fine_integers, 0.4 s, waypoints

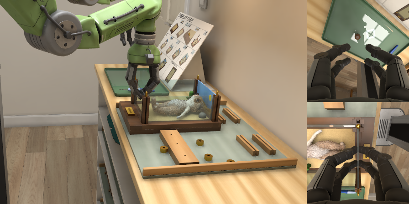R 345 -6 105, 0 0 -100, -100 -2 0, 0, tips 18 -5 146, 18 7 146, -18 6 146, -18 -6 146. L 405 477 156, -8 -4 -100, 50 -87 0, 32, tips 19 24 147, 18 -24 146, -18 -24 147, -18 24 147. Base. Camera 108 -1015 455, 25 91 -34, 97 -24 7
34456,-624,10507,22381,-22010,-34,0,1813,-547,14608,1842,671,14616,-1842,596,14627,-1842,-638,14579,40503,47662,15599,30090,8090,-1326,3166,1854,2364,14663,1842,-2402,14646,-1842,-2448,14697,-1842,2408,14673,0,0,0

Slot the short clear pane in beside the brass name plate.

34474,-702,11288,22388,-22010,-36,0,1813,-676,14629,1842,777,14620,-1842,718,14642,-1842,-744,14584,40520,47621,15621,30092,8091,-1329,3162,1855,2325,14656,1842,-2339,14627,-1842,-2437,14702,-1842,2419,14667,15,-3,1
